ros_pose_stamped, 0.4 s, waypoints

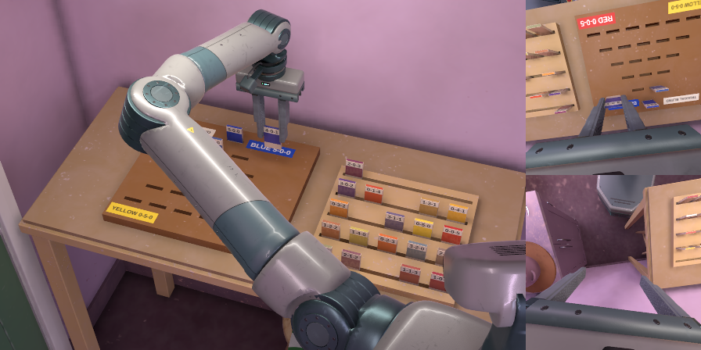R 681 -21 241, 0 0 -100, 0 100 0, 128. L 492 663 142, 0 -1 -100, -28 96 -1, 37. Base. Camera -500 -86 1316, 54 43 -72, 59 -81 -3
right_pose: {position: {x: 0.6809, y: -0.0207, z: 0.2412}, orientation: {x: 0.000, y: -1.000, z: 0.001, w: 0.001}}
right_gripper: {position: 0.1280}
left_pose: {position: {x: 0.4922, y: 0.6635, z: 0.1416}, orientation: {x: -0.143, y: 0.990, z: -0.004, w: 0.000}}
left_gripper: {position: 0.0370}
base: {forward: 0.0000, left: 0.0000, turn_left: 0.000}

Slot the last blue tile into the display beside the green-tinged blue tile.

left_pose: {position: {x: 0.4772, y: 0.7414, z: 0.1082}, orientation: {x: -0.144, y: 0.990, z: 0.002, w: 0.001}}
left_gripper: {position: 0.0280}
